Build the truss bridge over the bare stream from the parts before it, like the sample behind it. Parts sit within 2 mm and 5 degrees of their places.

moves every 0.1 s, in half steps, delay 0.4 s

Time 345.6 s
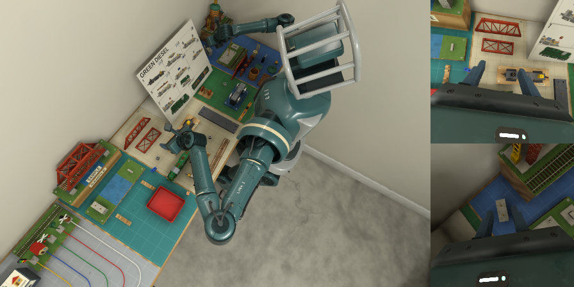C564 R519749520470583547584500554039e609697509 L476730360449576539561501579070e523677266

R492514510e493496500
R485530517498500501500
R485538514
R491542508
R496538505
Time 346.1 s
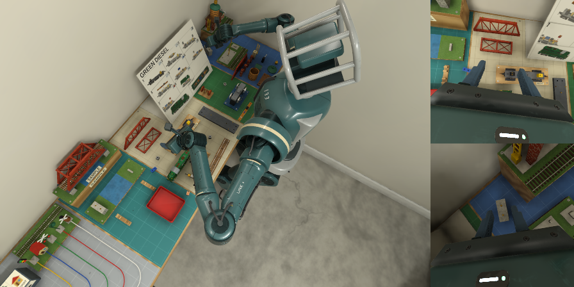C564 R519749520470583547584500554039e609697509 L476730360449577539561501579070e523677266

R498532501
R500516500
hold
hold
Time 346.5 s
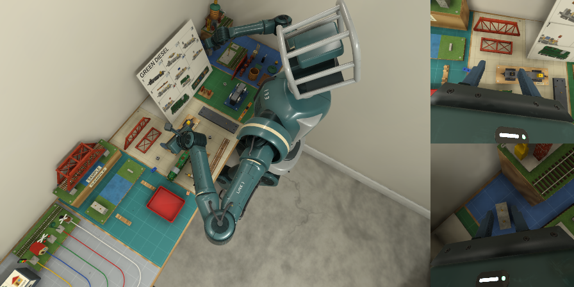C564 R516757523470583547584500554039e606699509 L476730360449577539561500579070e523677266

hold
R500502500500500500480
hold
hold
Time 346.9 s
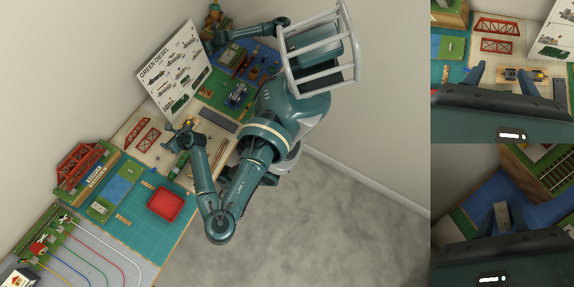C564 R516761523470583547584501554039e606701508 L476730360449577539561500579070e523677266

hold
R500500500500500500492
hold
R500496500
R499478503
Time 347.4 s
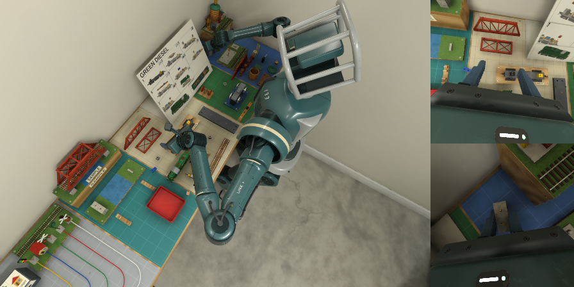C564 R516761523470583547584501554023e606701508 L476730360449577539561500579070e523677266

R497456507
R487440520
R480432532
R496422517
R520416494
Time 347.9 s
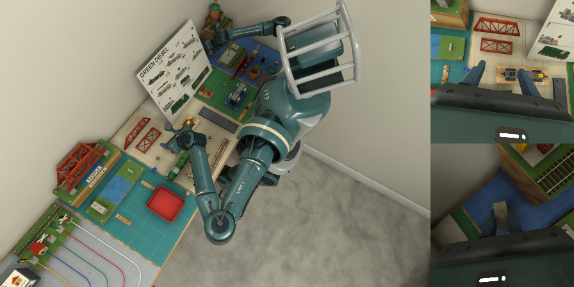C564 R516758524470583547584501554023e606700508 L476730360449577539561500579070e523677266

R535416477
R543424470 L500500500
R545438463500500500500e538468507
R546452461e534472504
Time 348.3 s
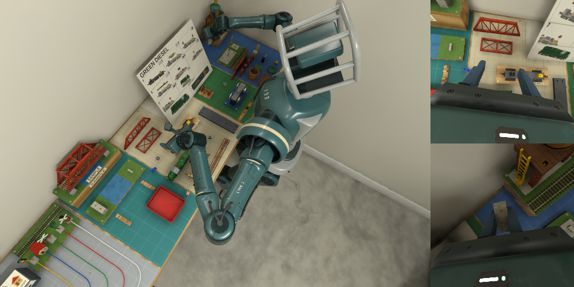C564 R515742527470583547584501554023e606695509 L476730360449577539561500579070e523677266

R539466465e527490501
R527480475e517494501
R513494487
R504498495
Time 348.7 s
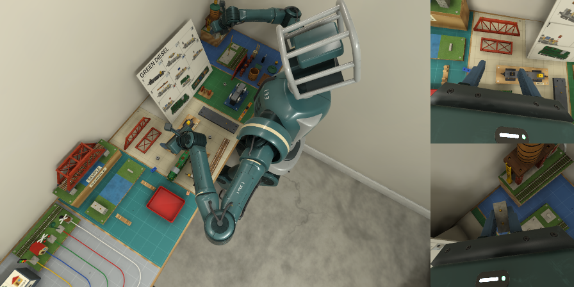C564 R524726520469583547584501554023e613688511 L476730360449577539561500579070e523677266

hold
hold
hold
B500501500
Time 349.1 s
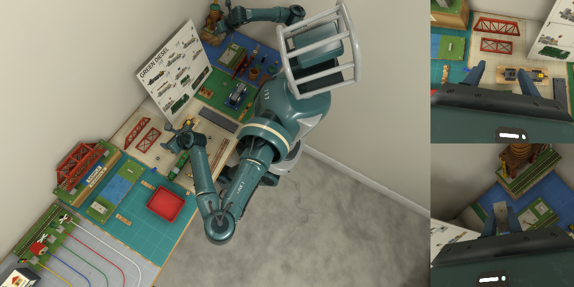C564 R529722516469583547584501554023e618686511 L476730360449577539561500579070e523677266

B499504499
R500500500 B499507498
B499510498
B498512498
B498514497
B497517497
